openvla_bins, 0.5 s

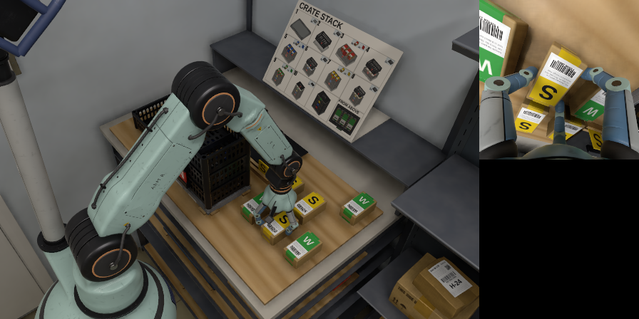R 110 178 1281, 1 70 71, -63 -55 55, 73, tips 0 -46 147, 37 23 147, -38 23 147. Base. Camera 1091, 0 -70 -71

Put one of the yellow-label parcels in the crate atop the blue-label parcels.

122 106 113 126 129 127 86 128 138 125 120 120 126 136 120 126 128 128 128
